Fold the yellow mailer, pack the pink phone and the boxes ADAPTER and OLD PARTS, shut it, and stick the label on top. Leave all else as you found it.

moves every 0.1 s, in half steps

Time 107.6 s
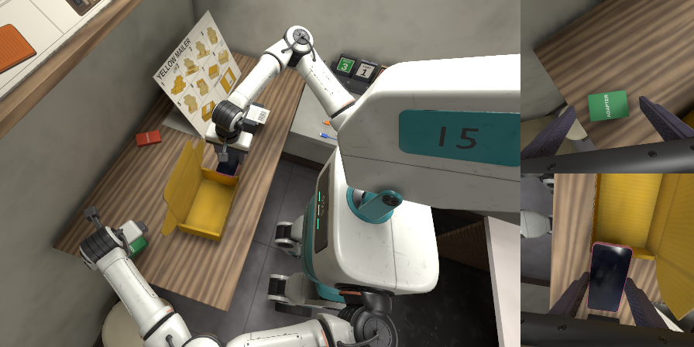C562 R490691357502599515403498526065e532616408 L416705290478595522571500570118e487640225

R458512377503496497500e413494389
R454512380505498498500e423500381
R459512397506498496500
R467508423
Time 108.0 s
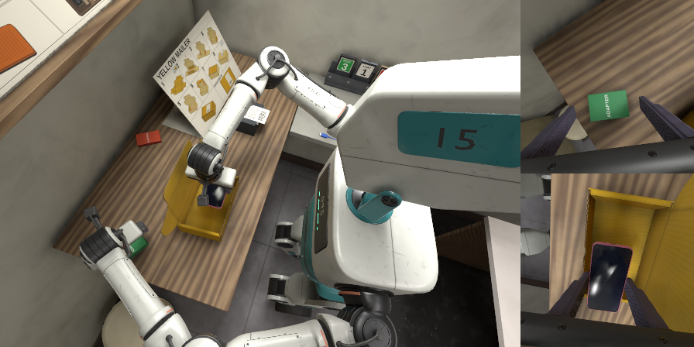C562 R481694332505598520403500524065e516615383 L416705290478595522571500570118e487640225

R480504453500500500500
R491502482
R497500497500500500500
hold
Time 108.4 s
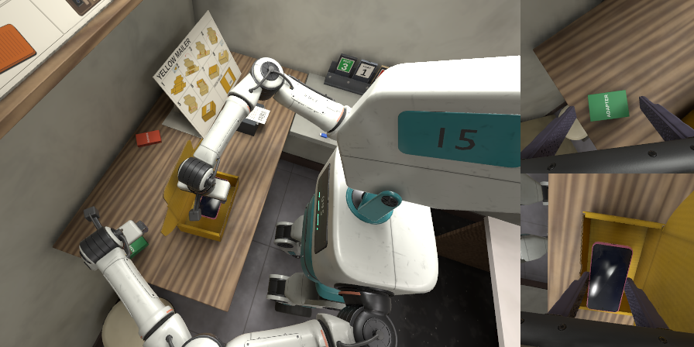C562 R479694326505598520403500524065e513616376 L416705290478595522571500570118e487640225

hold
R500516500
R500536500
R500554500
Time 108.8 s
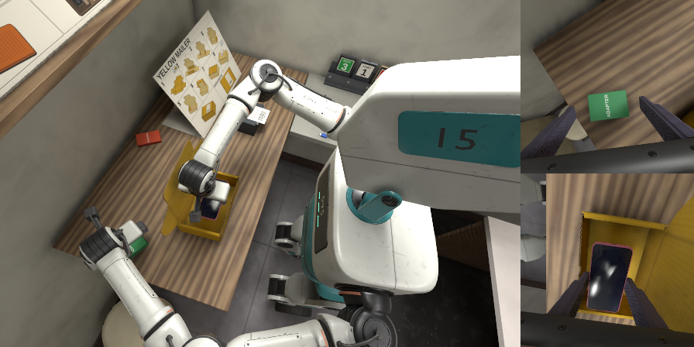C562 R479698325505598520403500524065e512618376 L416705290478595522571500570118e487640225

R500566500
R502572501
R502568501
R500550500
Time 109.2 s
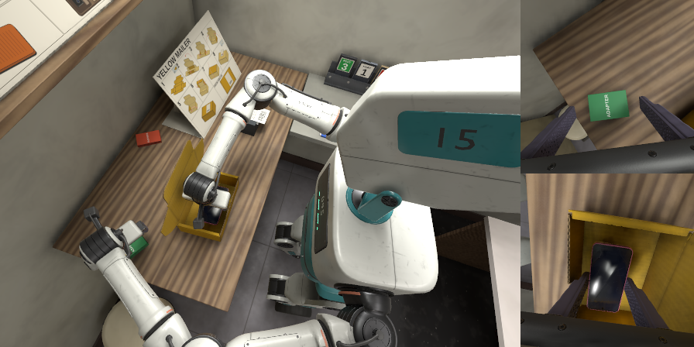C562 R479713326505598520403500524065e510626375 L416705290478595522571500570118e487640225

R498530499
R500514500
R500508500500500500512
hold
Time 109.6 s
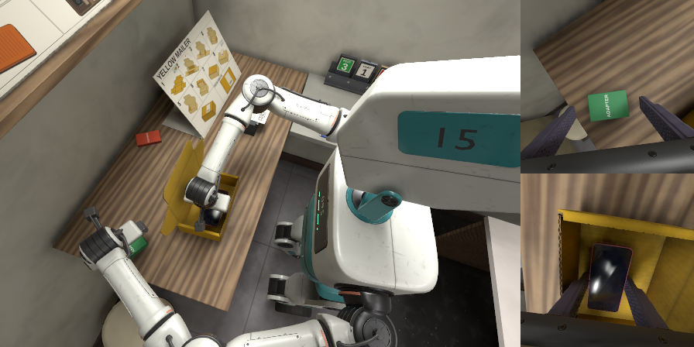C562 R479718326505598520403500524065e509629375 L416705290478595522571500570118e487640225

hold
hold
hold
hold
